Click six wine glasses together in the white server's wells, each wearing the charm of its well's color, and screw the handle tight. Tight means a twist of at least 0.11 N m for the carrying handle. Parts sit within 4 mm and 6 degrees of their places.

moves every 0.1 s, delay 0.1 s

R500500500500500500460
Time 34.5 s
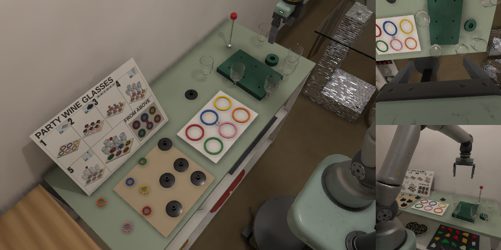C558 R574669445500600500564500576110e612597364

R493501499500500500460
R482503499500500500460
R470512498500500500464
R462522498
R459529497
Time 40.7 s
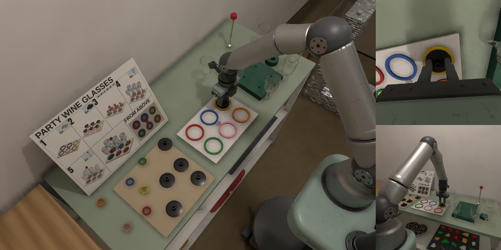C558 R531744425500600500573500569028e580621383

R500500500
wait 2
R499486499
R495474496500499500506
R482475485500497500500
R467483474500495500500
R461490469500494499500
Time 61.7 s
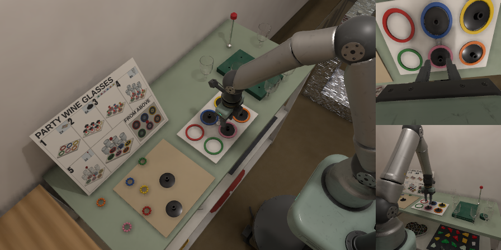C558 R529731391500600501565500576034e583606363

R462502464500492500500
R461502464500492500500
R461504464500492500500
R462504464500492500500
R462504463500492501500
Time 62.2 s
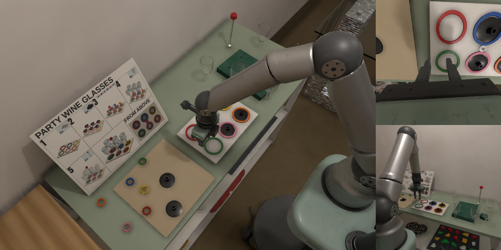C558 R507732370500600500553500585034e571611356

R462504464500492501500
R462505464500492500500
R462506464500493500500
R463506465500494500500
R468505470500495501500
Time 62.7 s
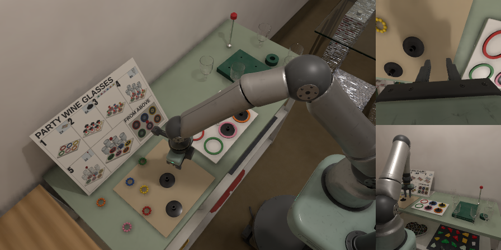C558 R486735350500600500539500592034e557620349

R476505477500496501500
R487502488
hold
R500500500
hold
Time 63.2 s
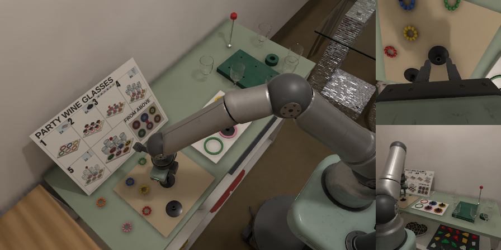C558 R475737339500600500534500594034e550627344

R500502500
R500508500
R500515500
R500516500
R501514501
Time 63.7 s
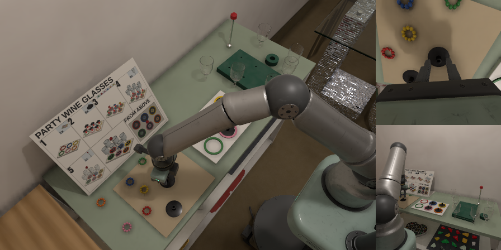C558 R475741339500600500534500594034e548629344

R501510501
R500506500
hold
hold
R500500500500500500473
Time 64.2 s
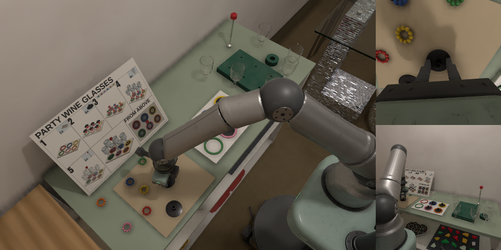C558 R475745339500600500534500594034e547631344

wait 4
R500500501500500500495
hold
R500500500
hold
R500498500
R501489502
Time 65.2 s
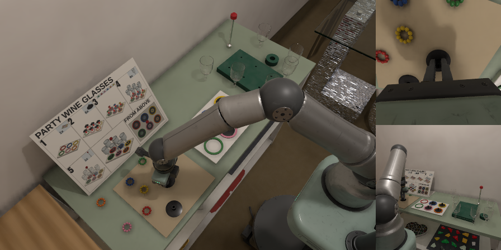C558 R475745340500600500534500594012e547631344

R504480507500501500500
R511478521500502500500e515484513
R518481535500503500500
R523486544500503500500
R525492547500503500500
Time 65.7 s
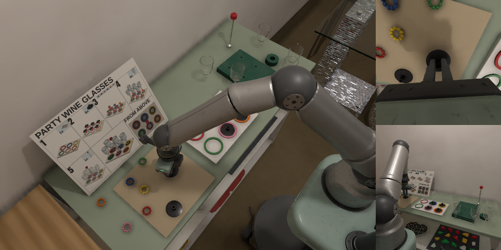C558 R480736349500600500537500593012e553624349

R525497548500504499500
R525499548500504499500
R525501547500503500500
R525503546500503500500
R521504540500503500500
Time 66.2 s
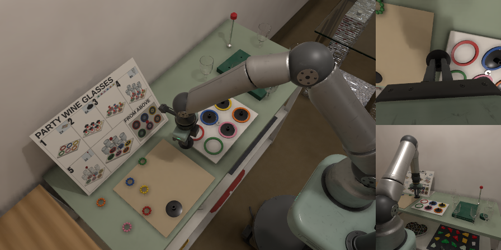C558 R494734375500600500543500590012e563619361

R516504531
R509503517
hold
hold
hold
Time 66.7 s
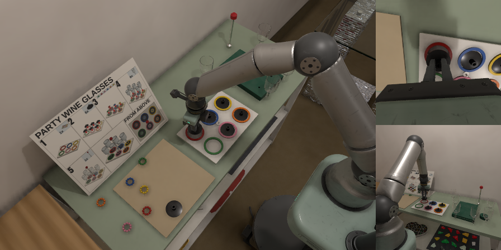C558 R501736389500600500545500589012e567619367

hold
R500508500
R500516501
R500517501
R500512500
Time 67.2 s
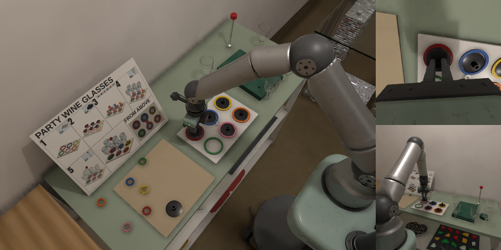C558 R501741389500600500545500589012e565621368

R500508500
R500506500500500500516
hold
hold
hold
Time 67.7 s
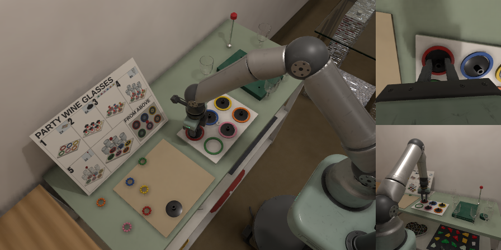C558 R501744389500600500545500589028e564623369

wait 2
R499486498
R498473493500500500506
R494474477500499500500
R490483460500497500500
R487491451500496500500
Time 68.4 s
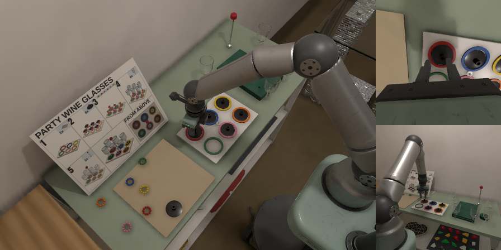C558 R500735385500600500544500590034e566618365

R487496450500496500500
R487499450500496500500
R487500449500496500500e491501481
R487502449500496500500
R487503450500496500500
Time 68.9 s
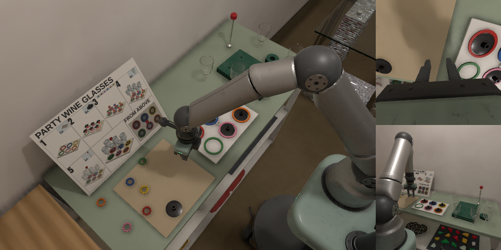C558 R493733356500600500537500593034e562616352

R487503449500496500500
R487504449499496500500
R487506450499496500500
R487506451500497500500
R490505458500498500500
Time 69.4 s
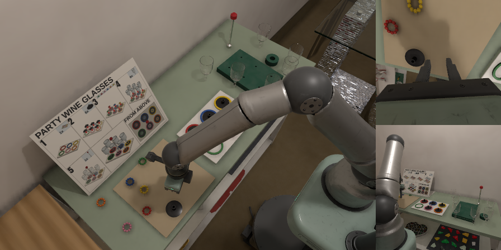C558 R486735328500600500530500595034e555619339

R492505468500498500500
R495503483
hold
hold
hold
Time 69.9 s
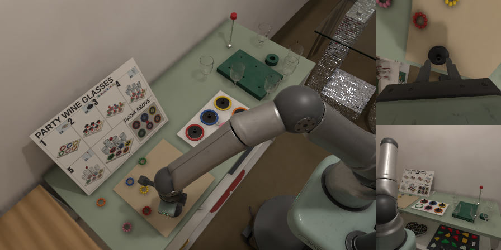C558 R482737314500600500527500596034e551623332

hold
R500508500
R500516500
R500517500
R500514500
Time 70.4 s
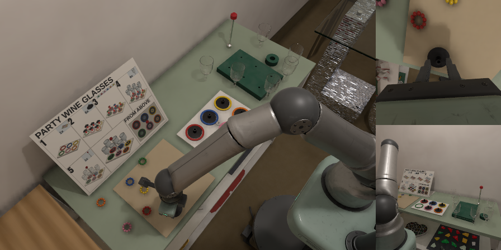C558 R482741314500600500527500596034e550624332

R500510500
R500506500
hold
hold
R500500501500500500473
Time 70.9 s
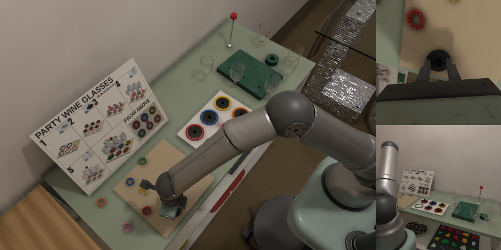C558 R482745314500600500527500596034e548627332

hold
R500500500
hold
hold
R500500500500500500495
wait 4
R501491501
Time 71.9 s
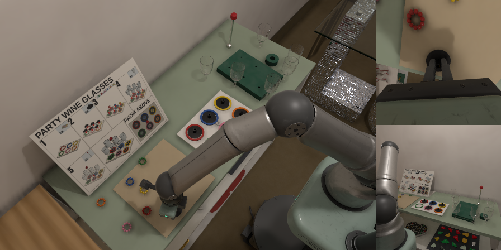C558 R482745314500600500527500596012e548627332

R503481504
R510478516500501500500
R517480529500502500500
R522485537500503500500
R525490540500503500500
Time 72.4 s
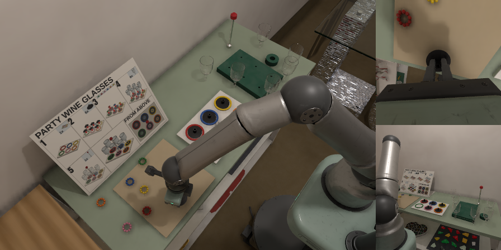C558 R488736323499600500530500596012e554620335

R526494541500503499500
R526497542500503499500
R525499542500503500500
R526500542500503500500
R526501541500503499500e516493521
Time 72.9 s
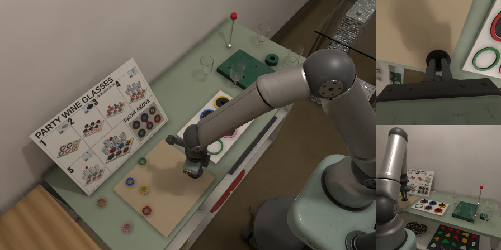C558 R502734346500600500535500594012e565611346

R525502541500503499500
R525503542500503500500
R525504540500503500500
R521504534500503500500
R516503525
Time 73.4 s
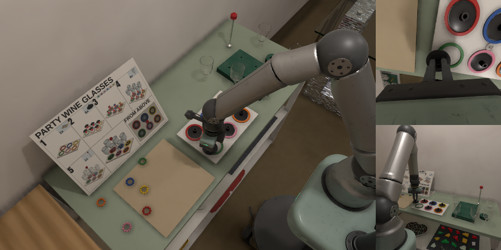C558 R516735369500600500541500591012e574609357

R508502513
R502501504
hold
hold
R500507500
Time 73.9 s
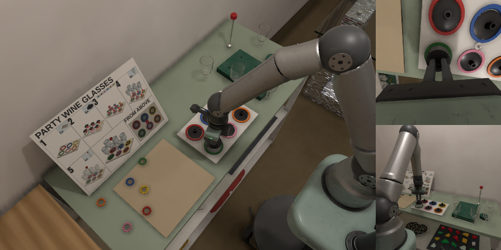C558 R519736374500600500541500591012e576608360

R500515500
R500516500
R500513500
R500509500
R500505500500500500516
